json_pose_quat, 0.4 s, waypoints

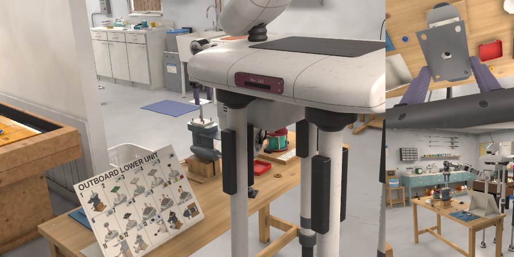R 732 -287 355, 0 0 -100, 6 -100 0, 63. Base. Camera -610 892 858, 73 -60 -33, -65 -75 -7
{"arm": {"position": [0.732, -0.287, 0.355], "rotation": [0.000, -1.000, -0.029, 0.000], "gripper": 0.063}, "base": [0.000, 0.000, 0.000]}

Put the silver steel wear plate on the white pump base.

{"arm": {"position": [0.731, -0.288, 0.346], "gripper": 0.058}}
